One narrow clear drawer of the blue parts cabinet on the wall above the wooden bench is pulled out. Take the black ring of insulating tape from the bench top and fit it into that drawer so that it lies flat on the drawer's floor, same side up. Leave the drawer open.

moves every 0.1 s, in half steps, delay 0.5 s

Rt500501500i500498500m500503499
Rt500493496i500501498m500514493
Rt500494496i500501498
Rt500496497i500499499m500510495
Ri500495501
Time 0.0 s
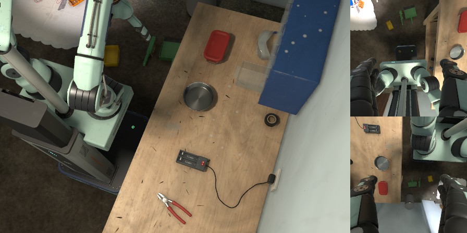C569 R434764432500600500406500534152t500408677i515590678m485590678e413740358 L392765485500600500594500466152t500592677i515409678m485409678e316734461

Rt500503501i500494501
Rt500503501i500494501
Rt500502501i500495501
Ri500495500
Ri500495500
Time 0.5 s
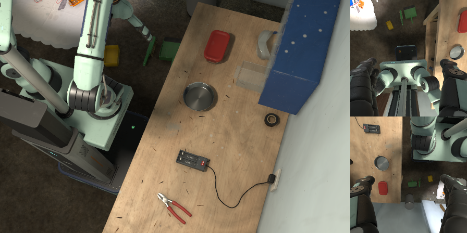C569 R433764432500600500406500534152t500403673i515588677m485604672e413740358 L392765485500600500594500466152t500592677i515409678m485409678e316734461

Ri500495500
Ri500495500
Rt500501500i500495500
hold
R509506497502502499500t500502500
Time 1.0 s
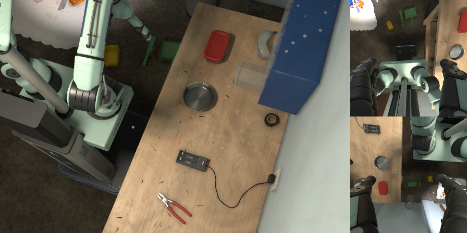C569 R433764432500600500406500534152t500406674i515577678m485604671e413740358 L392765485500600500594500466152t500592677i515409678m485409678e316734462

R526518489504504499500t500502501
R544530480506508498500t500503501
R556540473508512497500t500503501
R567548467509516495500
R575554462510518492500t500502500
R581556460512520491500t500502500
R581558460514522491500t500503500
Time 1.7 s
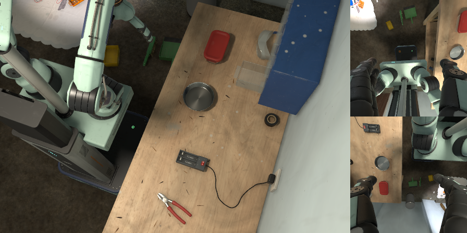C569 R439768429501600502407500537152t500409675i515573678m485604671e413742355 L392765485500600500594500466152t500592677i515409678m485409678e316734462

R580560458513522489500t500503501
R579560459512524487500t500504501
R578560457512524487500t500504501
R578560457512526487500
R579560459512526485500t500503500
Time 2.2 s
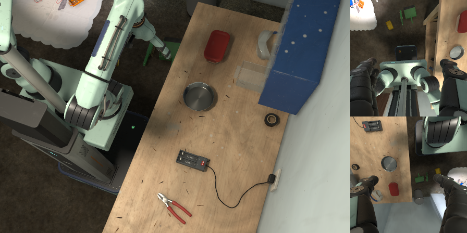C569 R459782420507599512415500553152t500413676i515573678m485604671e410748343 L392765485500600500594500466152t500592677i515409678m485409678e316734462

R577560459511526483500t500503500
R577562459513528483500t500503500
R577562459512528481500t500503500
R577562459510528481500t500504500e493526475
R575564460508530480500t500504500e497520480
